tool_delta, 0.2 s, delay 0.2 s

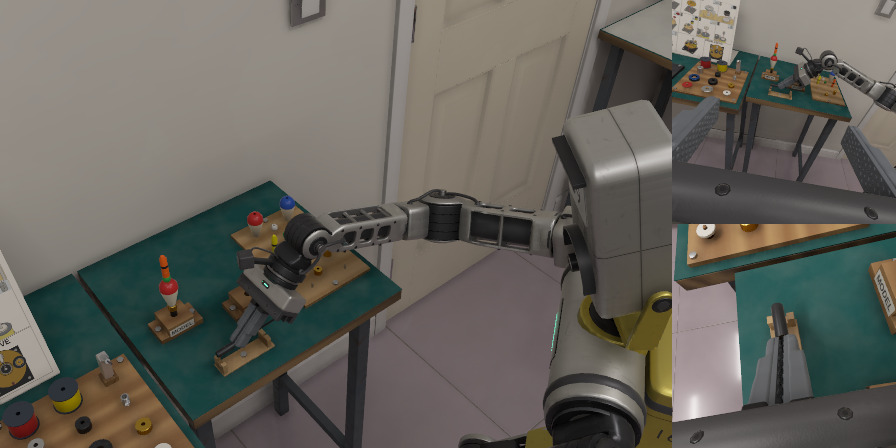R -147 947 782, -54 71 -45, -65 -2 76, 3. L 166 675 345, -60 23 76, 78 -1 62, 110. Base. Camera 998, 1 66 75, 100 -1 0

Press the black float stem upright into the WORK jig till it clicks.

R504516475500482451497 L500500500 B500500500
